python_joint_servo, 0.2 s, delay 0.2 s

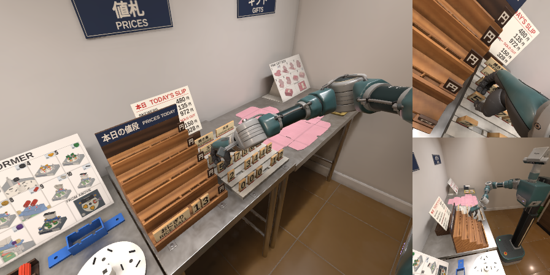R joints 74 40 -95 108 29 -69 82, 578 -70 39, 12 -1 -99, 99 1 12, 21, tips 15 29 124, 23 64 125, 6 65 125, -9 40 66, -21 39 59. Torso joints 693. Base. Camera 152 292 519, 68 -49 -54, -63 -77 -9
arm.servo_j([1.285, 0.702, -1.652, 1.882, 0.499, -1.196, 1.431])
arm.gripper.move(0.021)
arm.move_thumb(0.015, 0.029, 0.124)
arm.move_index(0.023, 0.064, 0.125)
arm.move_middle(0.006, 0.065, 0.125)
arm.move_ring(-0.009, 0.040, 0.066)
arm.move_little(-0.021, 0.039, 0.059)
torso.move(0.693)
base.move(0.000, 0.000, 0.000)

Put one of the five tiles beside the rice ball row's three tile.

arm.servo_j([1.280, 0.699, -1.652, 1.879, 0.494, -1.195, 1.435])
arm.gripper.move(0.008)
arm.move_thumb(0.015, 0.036, 0.123)
arm.move_index(0.023, 0.059, 0.125)
arm.move_middle(0.006, 0.059, 0.124)
arm.move_ring(-0.009, 0.040, 0.065)
